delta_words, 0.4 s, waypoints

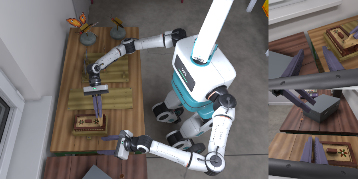R -178 1171 578, 12 57 -82, -99 16 -3, 8. L -144 1147 398, -79 59 17, 21 0 98, 60. Base. Camera 1317, 1 84 54, 100 -2 0

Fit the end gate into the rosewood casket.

R left 1 down 10 close 8 L right 0 tipaway 0 B500500500
